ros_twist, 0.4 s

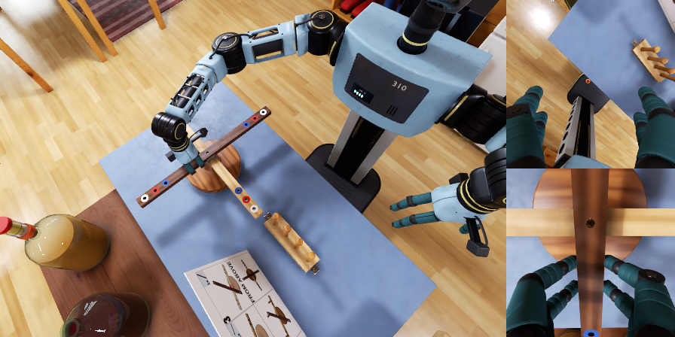R 570 -347 114, -2 1 -100, 14 99 0, 26, tips 19 -21 130, 19 21 131, -19 21 131, -19 -21 131. L 361 258 341, 0 0 -100, 60 -80 0, 112, tips 19 66 131, 19 -66 131, -19 -66 131, -19 66 131. Base. Camera 698 104 910, -28 -32 -90, -67 74 -5

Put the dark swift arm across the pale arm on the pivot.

right_twist: {linear: {x: 0.001, y: 0.000, z: -0.044}, angular: {x: 0.00, y: 0.00, z: 0.00}}
right_gripper: {position: 0.011}
right_thumb: {thumb_x: 0.000, thumb_y: 0.000, thumb_z: 0.000}
right_index: {index_x: 0.000, index_y: 0.000, index_z: 0.000}
right_middle: {middle_x: 0.000, middle_y: 0.000, middle_z: 0.000}
right_ring: {ring_x: 0.000, ring_y: 0.000, ring_z: 0.000}
left_twist: {linear: {x: 0.000, y: 0.000, z: 0.000}, angular: {x: 0.00, y: 0.00, z: 0.00}}
left_gripper: {position: 0.112}
left_thumb: {thumb_x: 0.000, thumb_y: 0.000, thumb_z: 0.000}
left_index: {index_x: 0.000, index_y: 0.000, index_z: 0.000}
left_middle: {middle_x: 0.000, middle_y: 0.000, middle_z: 0.000}
left_ring: {ring_x: 0.000, ring_y: 0.000, ring_z: 0.000}
cmd_vel: {linear: {x: 0.000, y: 0.000}, angular: {z: 0.000}}
